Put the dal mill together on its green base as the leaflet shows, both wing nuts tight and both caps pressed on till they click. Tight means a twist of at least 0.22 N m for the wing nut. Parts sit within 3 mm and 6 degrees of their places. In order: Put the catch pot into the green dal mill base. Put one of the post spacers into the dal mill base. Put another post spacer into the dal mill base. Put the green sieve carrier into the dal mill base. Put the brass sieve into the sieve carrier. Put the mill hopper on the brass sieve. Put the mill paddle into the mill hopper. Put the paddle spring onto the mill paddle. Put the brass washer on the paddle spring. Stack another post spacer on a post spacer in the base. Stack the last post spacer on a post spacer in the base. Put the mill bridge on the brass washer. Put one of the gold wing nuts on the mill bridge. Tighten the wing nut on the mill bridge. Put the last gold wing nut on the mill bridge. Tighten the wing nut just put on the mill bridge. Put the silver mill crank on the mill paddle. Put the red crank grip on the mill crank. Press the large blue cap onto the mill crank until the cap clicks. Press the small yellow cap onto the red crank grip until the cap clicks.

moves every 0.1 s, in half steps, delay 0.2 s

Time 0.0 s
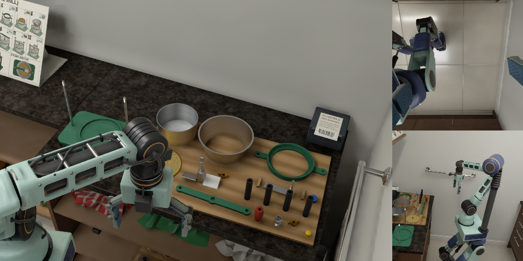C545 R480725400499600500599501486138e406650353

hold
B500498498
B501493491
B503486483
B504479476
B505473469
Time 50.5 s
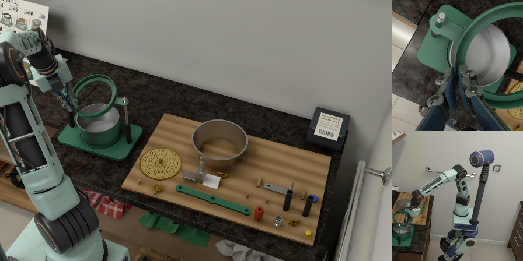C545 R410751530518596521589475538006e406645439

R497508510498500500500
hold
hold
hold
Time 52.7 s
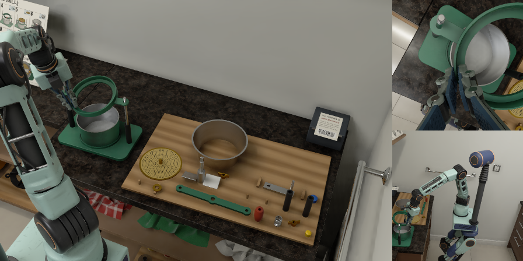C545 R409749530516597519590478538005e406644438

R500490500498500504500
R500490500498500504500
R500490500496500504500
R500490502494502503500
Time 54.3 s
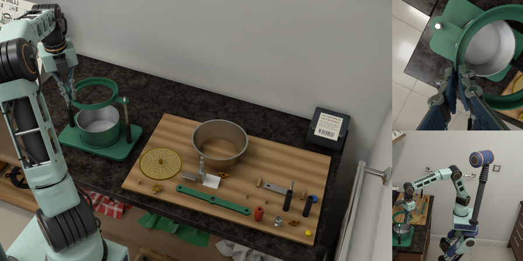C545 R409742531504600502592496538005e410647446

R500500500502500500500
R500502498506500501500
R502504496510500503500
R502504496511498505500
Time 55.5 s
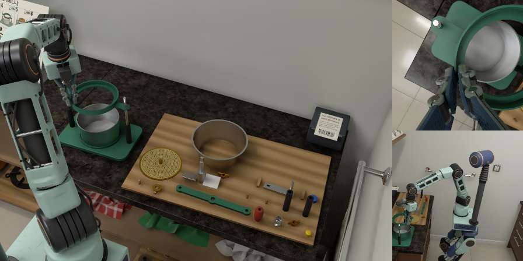C545 R410746531499600509592497539005e412644442

R500510498
R500510500
R500508500
R500508500
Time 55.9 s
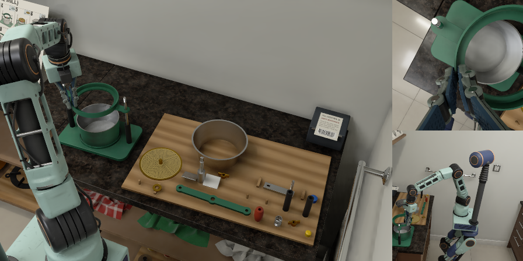C545 R410748531499599510592497539005e412645443

R502510500
R502510500
R500510500
R500510500
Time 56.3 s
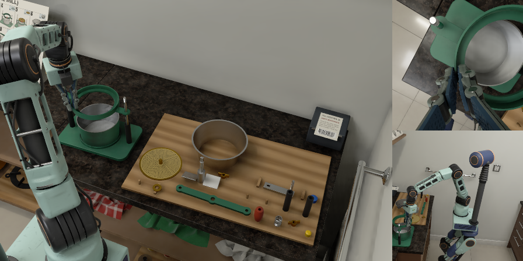C545 R410751531499600510592497539005e412645444

R500510500
R500508500
R500508500
R500510500
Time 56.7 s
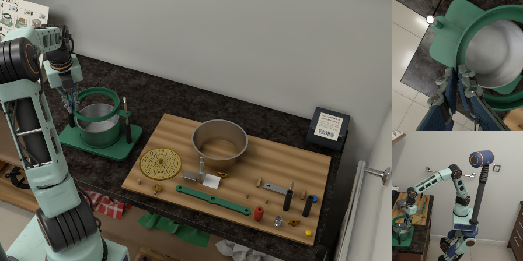C545 R410753531499600510592497539005e412646444

R500510500
R500508500
R500508498
R500510498
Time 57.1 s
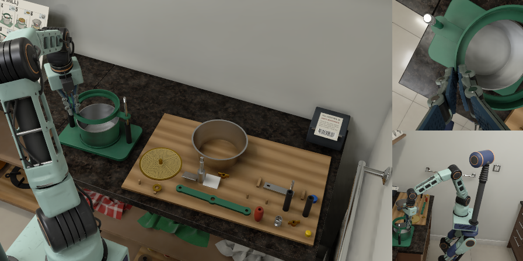C545 R410756531499600510592497539005e411646445

R500510500
R500510500
R500510500
R500510500
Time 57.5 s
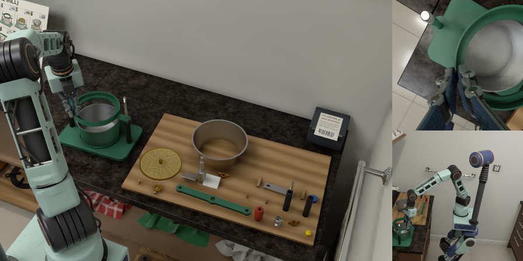C545 R410758531499600510592497539005e411647446

R500510500
R500508500e491504505
R500508500e491502505
R500510500e495502505
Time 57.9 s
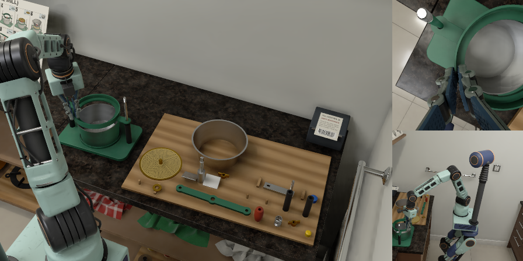C545 R410761531499600510592497539005e411648447

R500510500e498504504
R500510500e498504504
R500508500e496504504
R500508500e496504504
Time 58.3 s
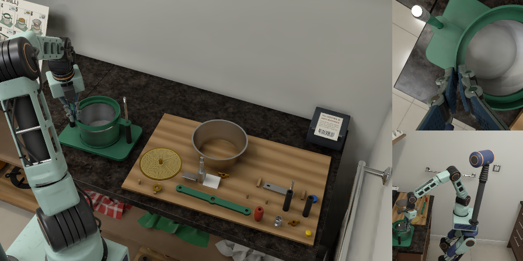C545 R410763531499600510592497539005e410648448

R500508498e498504504
R500506498e498502504
Re498504504
hold
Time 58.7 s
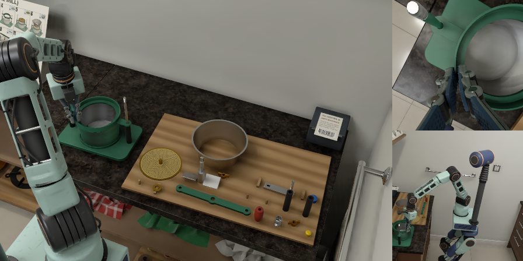C545 R410764531499599511592497538005e409649449

hold
R500498500500500500500
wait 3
R500500500500500500514
R500500500500500500510
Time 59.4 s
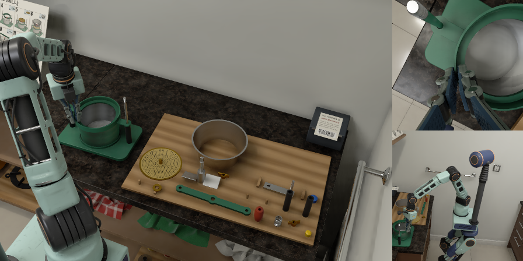C545 R410764531499599510592497539005e409649449

hold
hold
R500498500
R502482498
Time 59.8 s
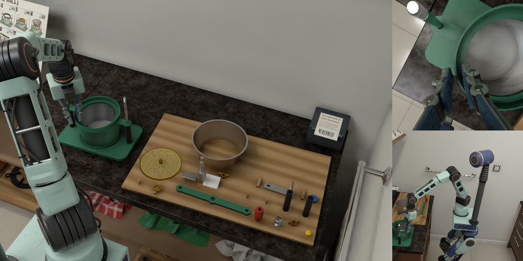C545 R410764531499599510592497539016e409649449

R507464493498502500500
R536456484498510500500
R566460476496518500509
R587476470496524500500
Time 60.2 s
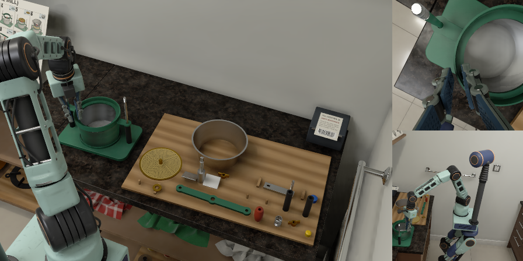C545 R410760530499600510592497538016e410647447

R597494468496528500500
R598506464496528500500
R596510464496528500500
R599512466494528499500e517500506
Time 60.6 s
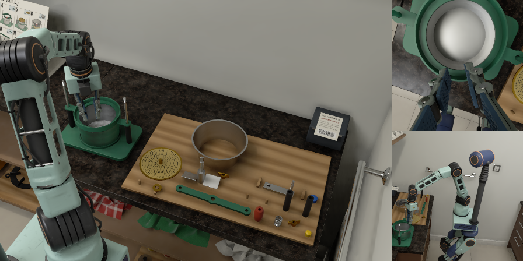C545 R428755524500600508598498522025e417643442

R597516466494528499500e516504512
R595522467496530500500e520506516
R595524467496528500500e522508519
R595530467496528500500e525512527
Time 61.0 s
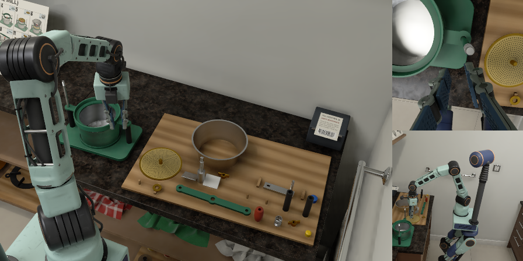C545 R449758516501600504600499500025e422642443

R591538467496528500500e526516533
R579546470496526500500e527520539
R566550476498524502500e525524541
R545550485498518500500e520524536
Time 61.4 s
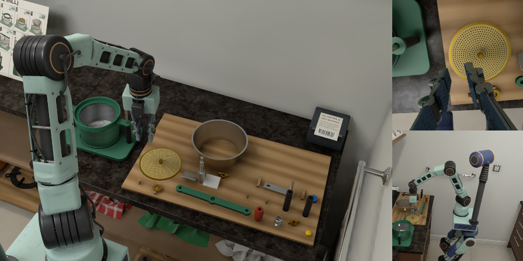C545 R470765509500600501598500479025e428645449

R527546489498512500500e516522530
R512534497
R504522500
hold
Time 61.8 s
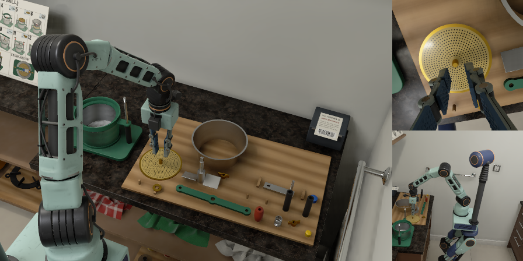C545 R480775505499600499594501465025e433650457

R500502500
hold
hold
R493514505502500498500
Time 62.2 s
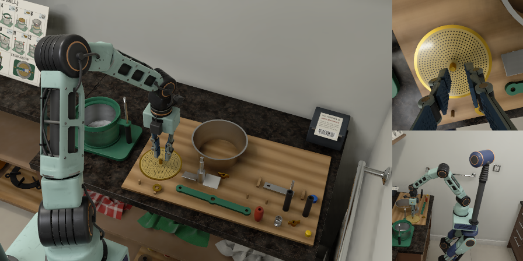C545 R481778505499600499593501465025e434652459

R487528508
R489534505500500498500
R496530502
R500520500
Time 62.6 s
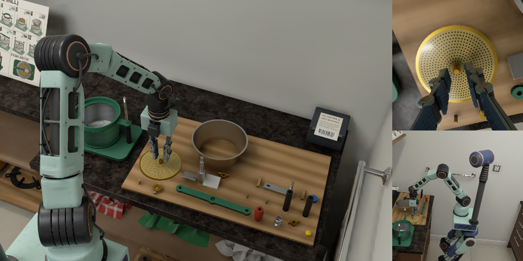C545 R479782506500600500593500465025e433653460

R500512500
hold
hold
R502500500500500500475
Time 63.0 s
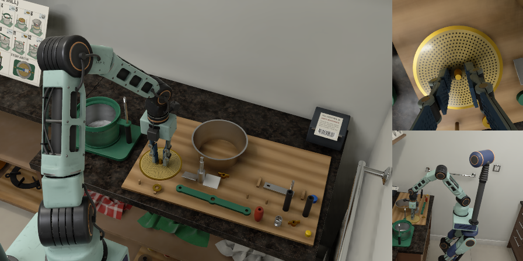C545 R479786506500600500593500464025e433655463

hold
R500500500
hold
hold
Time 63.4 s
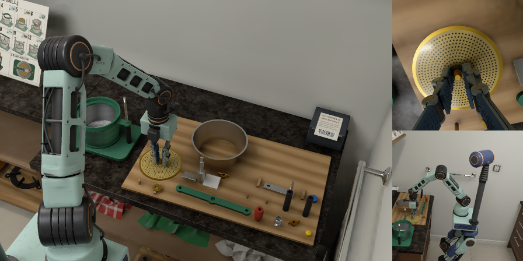C545 R479786506500600500593500464012e434655463

hold
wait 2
R500476500
R500448500
R498420500
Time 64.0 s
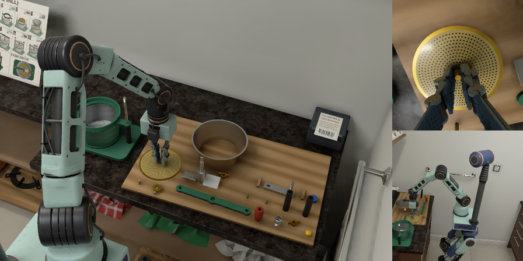C545 R479786506500600500593500464011e434655463

R498402500
R498392502e483464446
R495390505e486468447
R491392505e490470449
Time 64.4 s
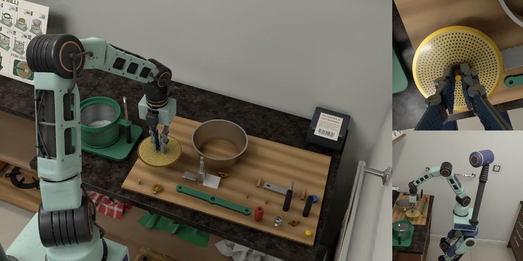C545 R479767507500600500593500465011e431648454

R489392507500502500500e494474452
R481392512e495480458
R470400520
R450424534
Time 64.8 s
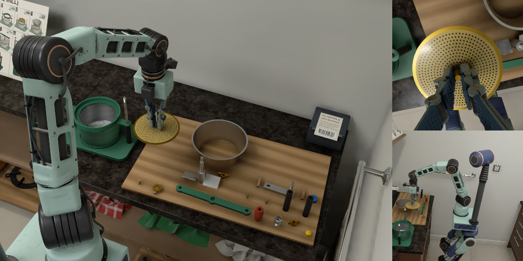C545 R476743508500600501593500464011e429641442

R429448547
R414476557
R408492559
R406498559
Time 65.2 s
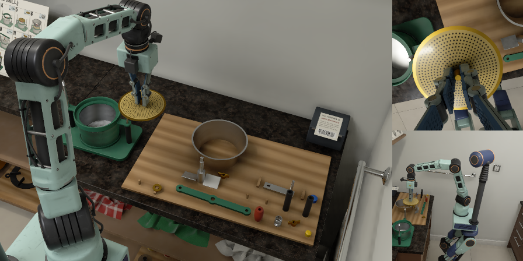C545 R464728516501600500593500464011e427639438

R406498559
R408500557e462524535
R410510557e462528537
R425540547e468530536
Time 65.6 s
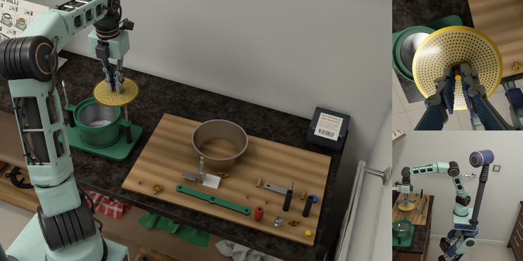C545 R444728529501600500593499464011e420643445

R444572537e472530534
R466590522502500502500e479526529
R481592512e485522524
R493582505e488518520
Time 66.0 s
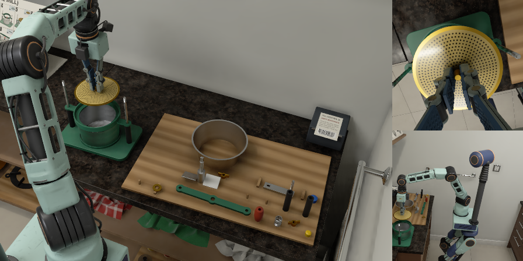C545 R429739538500600500593499464011e412650453

R498562500e492514515
R500542500
R500526500
hold
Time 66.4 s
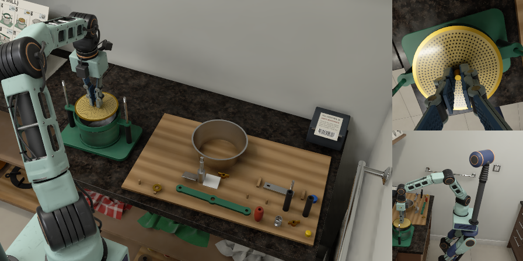C545 R427755539500600500593500464011e409655458

hold
hold
hold
R502500500
R500504498
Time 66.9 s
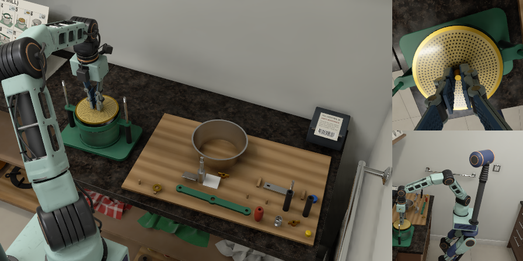C545 R427757539500600500593500464011e409656459

R500506498
R498506498498500500500
R498506498
R500508498
R500510498
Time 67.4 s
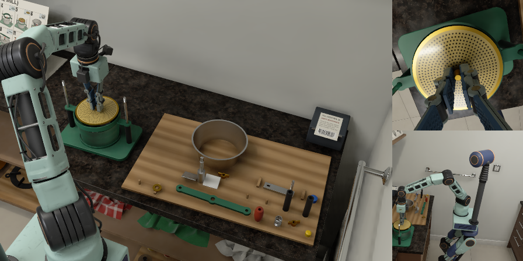C545 R427758539500600500593500464011e409656459

R500510500
R500508500
R500508500
R500508500
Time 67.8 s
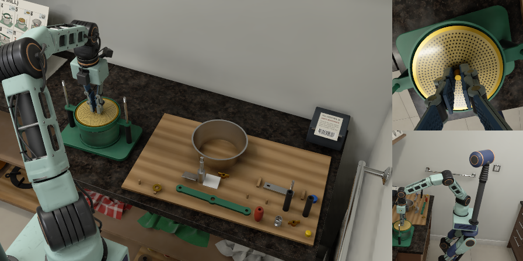C545 R427760539500600499593500464011e409657460

R500510500
R500508500
R500508500
R500510500
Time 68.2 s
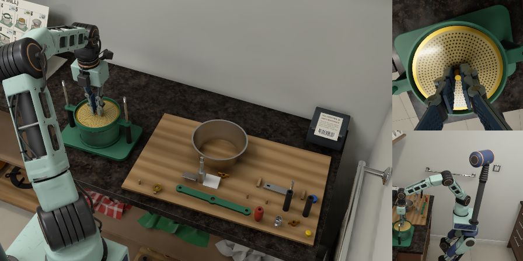C545 R427762539500600499593500464011e409657461

R500500500
hold
hold
hold
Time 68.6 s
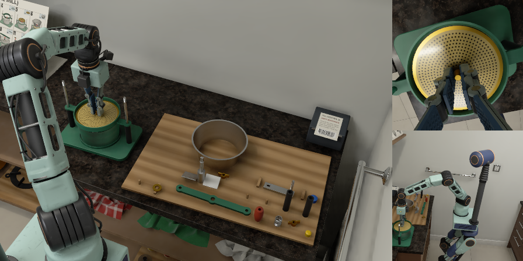C545 R427763539500600500593500464011e409657461

hold
hold
R500500500500500500514
R500500500500500500512
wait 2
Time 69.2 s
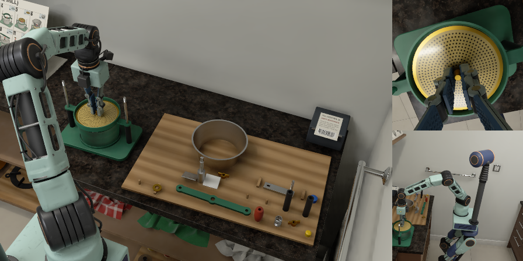C545 R427763539500600500593500464015e409657460

R500494500
R500472500
R504446498500498500500
R513420494498490496500
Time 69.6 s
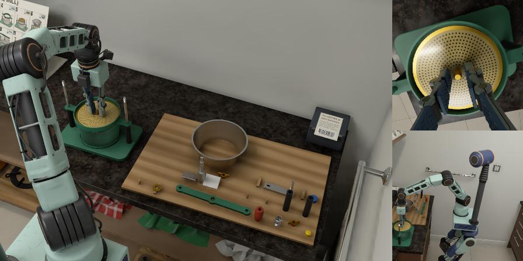C545 R427762538500600499593500464023e409657460

R527406491497484494500
R544408483497480492500
R565420474497478490500
R583440468497478490500
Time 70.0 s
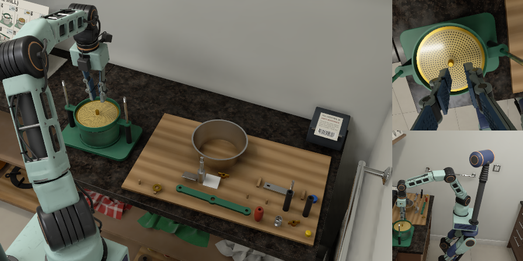C545 R431744537503600499596497472023e412652455

R592460463497478490500e525478473
R600476460497478490500e523480473
R600490460499478490500
R602500460499476490500
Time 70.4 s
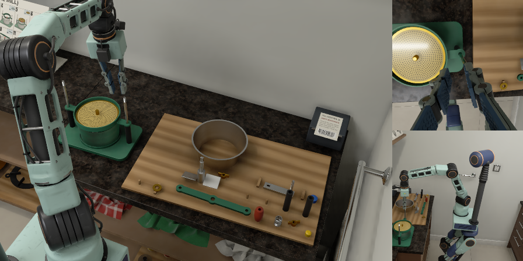C545 R449732530510599499599490489023e418646448

R604508459499476490500
R602514460499478490500
R600522460501478490500
R596532462501478490500
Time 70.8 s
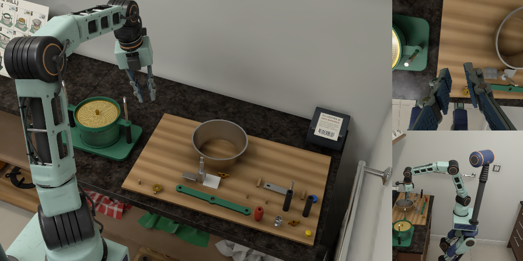C545 R472732521517599501598483507023e425642443

R590542463501478490500
R585558468503478490500e517502504
R573570471503478490500
R556580477503480490500
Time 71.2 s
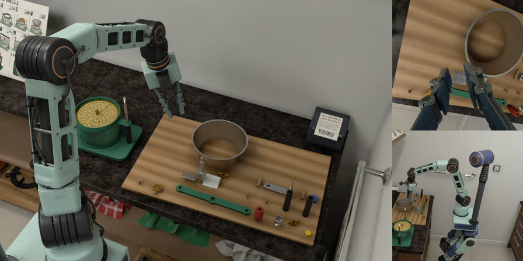C545 R493741513523597505594477523023e431640441

R539582485503482492500
R521574493503486494500
R508558497504490496500
R502540500
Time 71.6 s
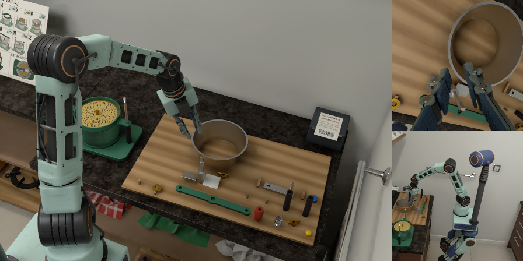C545 R504758508528596511588470536023e435642445

R500522500
R500510500500500500500
hold
hold
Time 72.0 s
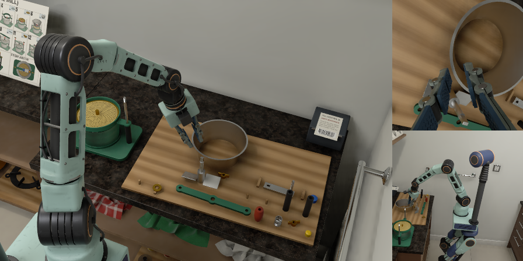C545 R505765508529595513587469539023e437645449

R498516500
R498534502500500498500
R502540504
R507536505
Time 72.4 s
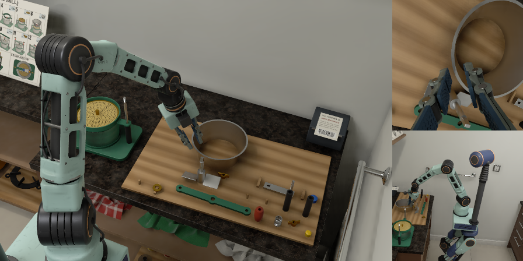C545 R505768508529595513587469539023e437645450

R508528503
R506522503
R504514502
R504510502
